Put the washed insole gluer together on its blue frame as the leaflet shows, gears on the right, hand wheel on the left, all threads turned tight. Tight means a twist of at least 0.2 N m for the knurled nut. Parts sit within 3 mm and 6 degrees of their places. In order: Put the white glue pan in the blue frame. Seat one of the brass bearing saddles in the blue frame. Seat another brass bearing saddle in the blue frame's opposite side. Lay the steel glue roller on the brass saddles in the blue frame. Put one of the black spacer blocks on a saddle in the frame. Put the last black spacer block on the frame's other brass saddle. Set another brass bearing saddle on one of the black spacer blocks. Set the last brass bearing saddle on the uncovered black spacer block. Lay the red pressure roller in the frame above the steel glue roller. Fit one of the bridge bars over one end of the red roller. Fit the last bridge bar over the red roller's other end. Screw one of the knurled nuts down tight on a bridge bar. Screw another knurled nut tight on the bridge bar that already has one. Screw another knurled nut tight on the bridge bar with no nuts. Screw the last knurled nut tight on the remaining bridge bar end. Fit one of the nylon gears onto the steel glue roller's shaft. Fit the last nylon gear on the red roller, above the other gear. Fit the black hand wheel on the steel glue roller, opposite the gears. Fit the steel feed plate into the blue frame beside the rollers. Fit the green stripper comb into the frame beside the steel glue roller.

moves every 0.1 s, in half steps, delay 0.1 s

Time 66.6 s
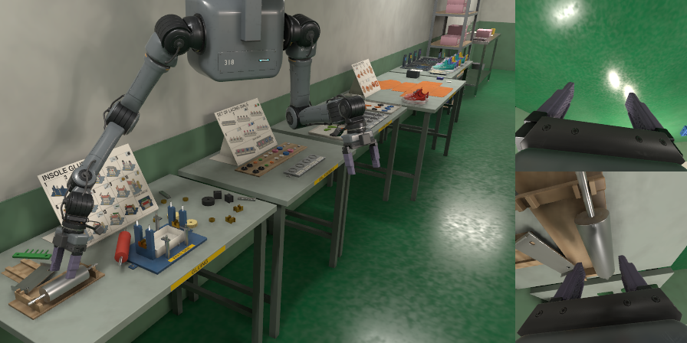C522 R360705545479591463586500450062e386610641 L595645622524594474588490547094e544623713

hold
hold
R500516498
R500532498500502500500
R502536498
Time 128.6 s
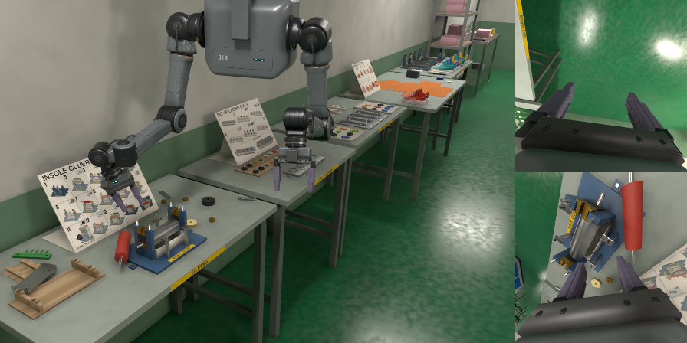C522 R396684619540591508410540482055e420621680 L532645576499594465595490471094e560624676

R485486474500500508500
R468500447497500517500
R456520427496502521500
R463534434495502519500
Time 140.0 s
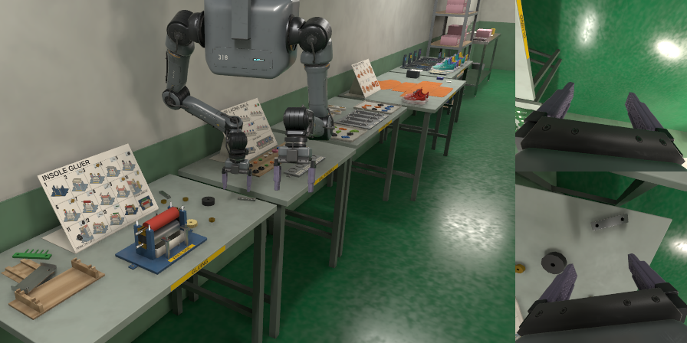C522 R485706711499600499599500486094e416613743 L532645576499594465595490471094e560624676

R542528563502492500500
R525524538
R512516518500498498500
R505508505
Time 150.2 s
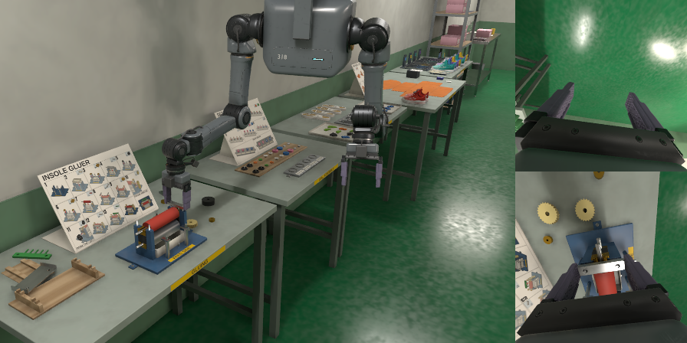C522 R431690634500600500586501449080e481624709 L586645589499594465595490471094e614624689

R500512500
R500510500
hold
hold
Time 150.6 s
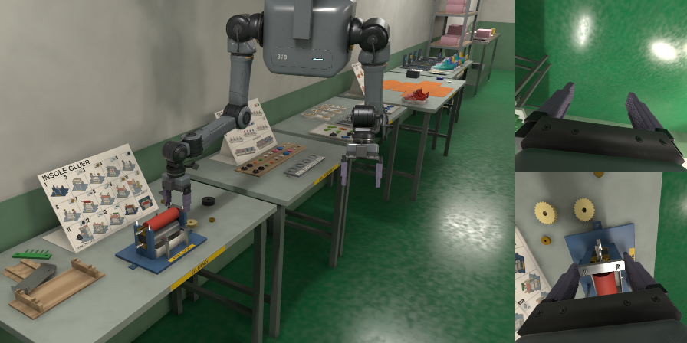C522 R431692634500600500586500449080e481624709 L586645589499594465595490471094e614624689

R500500500500500500510
hold
hold
hold
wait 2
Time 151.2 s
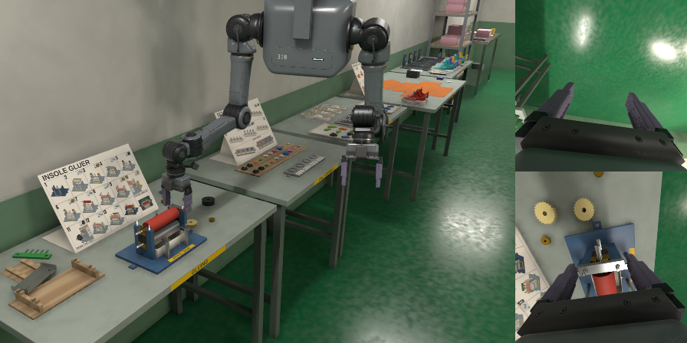C522 R431692634500600500586500449090e481624709 L586645589499594465595490471094e614624689

R500488500500500500504
R500464500
R499448504500506500500
R495446515500516500500
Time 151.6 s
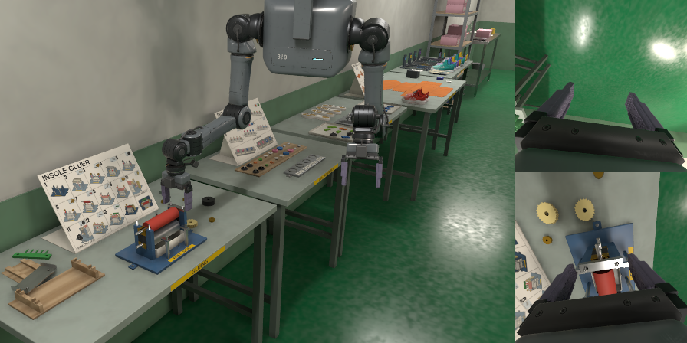C522 R431687634500600500586500449094e481624710 L586645589499594465595490471094e614624689

R488456533500534500500
R478470557500558500500
R472482577500576500500
R469490585500588500500
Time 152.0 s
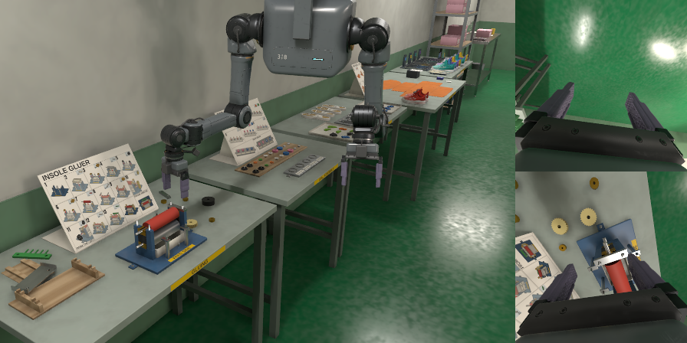C522 R429678641499600500569500428094e481625715 L586645589499594465595491471094e614624689

R468494587500592500500
R468498589500592500500
R468500591500594500500
R468502589500594500500
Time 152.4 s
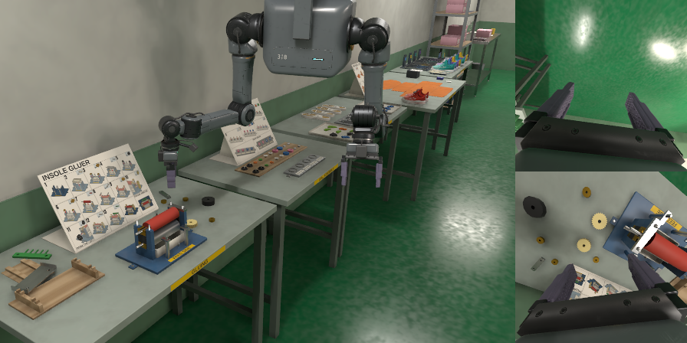C522 R421677661499600500507500400094e485624724 L586645589499594465595491471094e614624689

R466504590500592500500
R466506590500592500500
R468508589502592500500
R468510589502592500500
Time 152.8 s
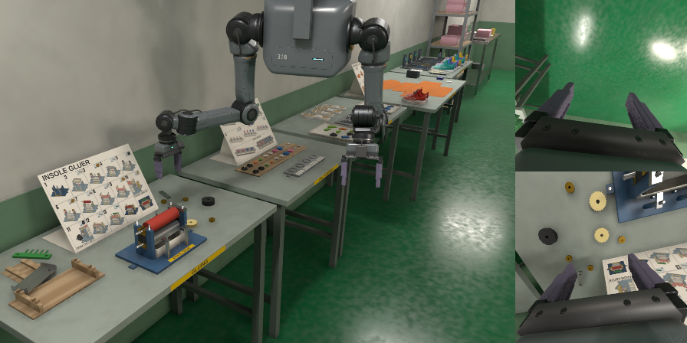C522 R413678684500600499431499427094e488624728 L586645589499594465595491471094e614624689

R466512590500592500500
R466516590500592500500
R468520587502592500500
R469524585502588500500
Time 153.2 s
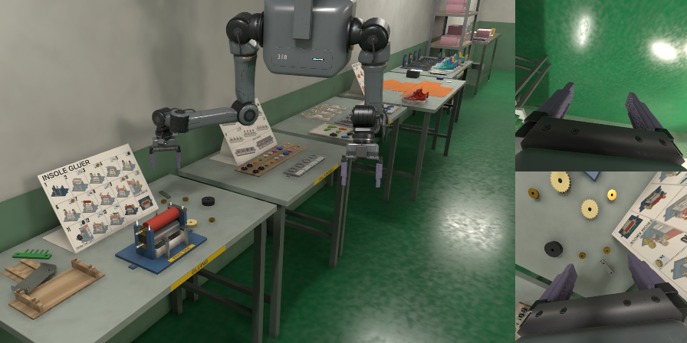C522 R407680701500600499402500482094e487624725 L586645589499594465595491471094e614624689

R470530577500578502500
R474538566500568502500
R480548555502556500500
R483558542502542500500
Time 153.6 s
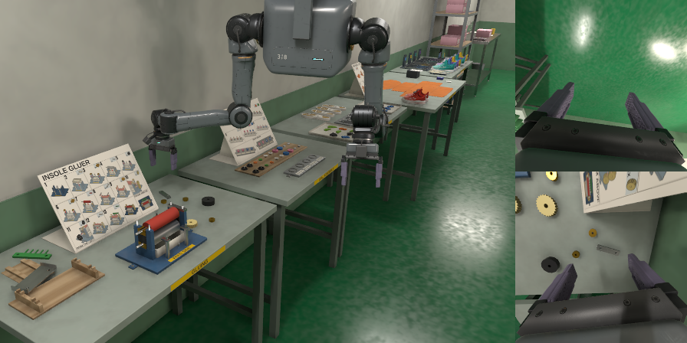C522 R400689720499600499412500548094e480624710 L586645589499594465595491471094e614624689

R487568529502528500500
R493582516502516500500
R495582507502508502500
R496562499
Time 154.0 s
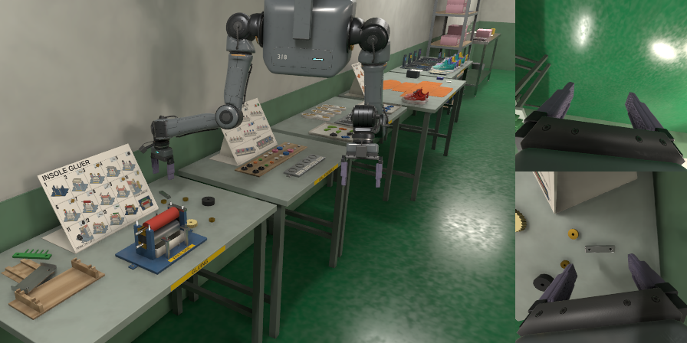C522 R398702726501600499423501564094e473622698 L586645589499594465595491471094e614624689

R497538496500498502500
R498518498
hold
hold
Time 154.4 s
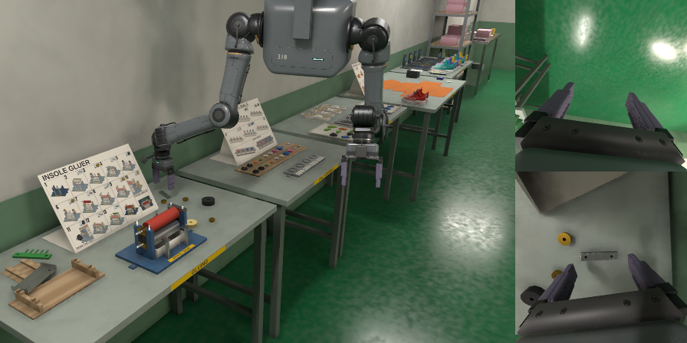C522 R398712726500600500424500565094e469620694 L586645589499594465595491471094e614624689

hold
hold
hold
R498500500
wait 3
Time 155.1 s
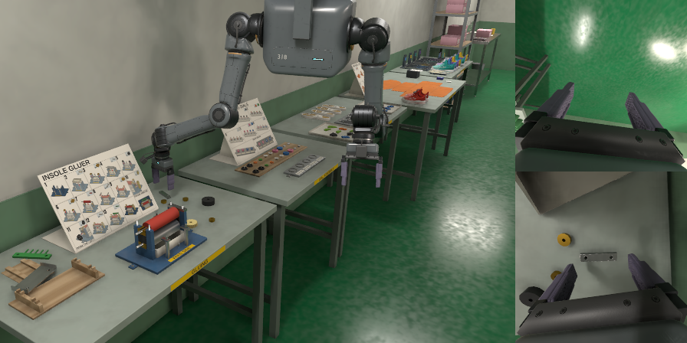C522 R398712726500600500424500565094e469620694 L586645589499594465595490471094e614624689

R502504498500506500500
R503510495500514500500
R503518495500518500500
R504524497500518500500
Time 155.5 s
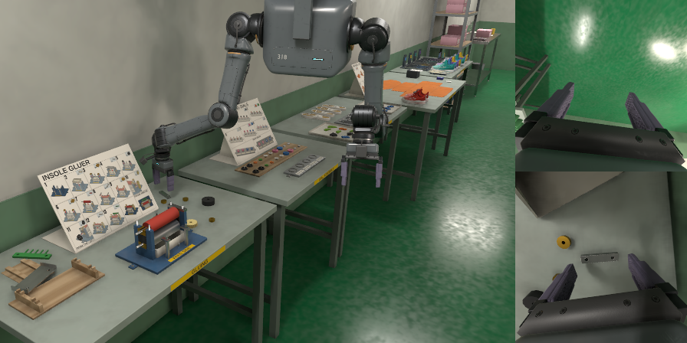C522 R398715725500600500430500571094e467619693 L586645589499594465595490471094e614624689

R504530497500512500500
R502534498
R500530500500502500500
R500524500
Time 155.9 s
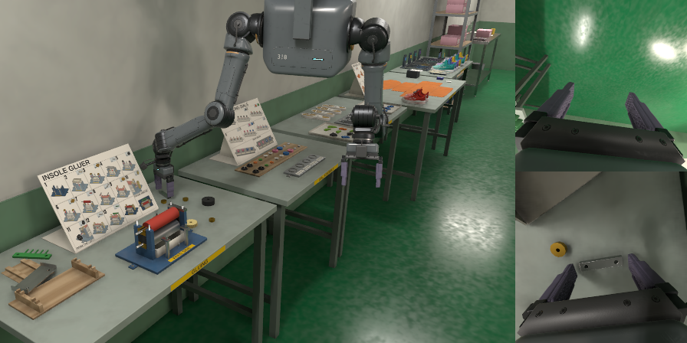C522 R399721725500600500434500575094e464619693 L586645589499594465595491471094e614624689

R500514500
hold
hold
R500498500500500500472
hold
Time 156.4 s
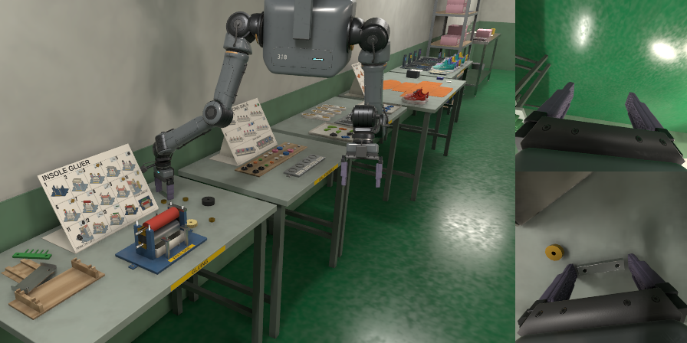C522 R399723725500600500434500576094e463619693 L586645589499594465595490471094e614624689

hold
hold
hold
hold
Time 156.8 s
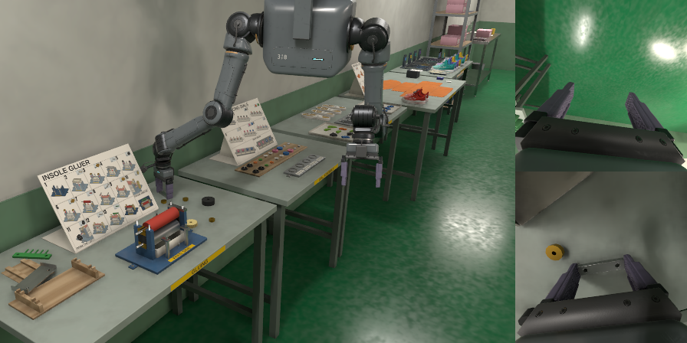C522 R399723725500600500434500576080e463619693 L586645589499594465595490471094e614624689

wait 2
R500478500
R500450500
R500422500502498500500
R500406498
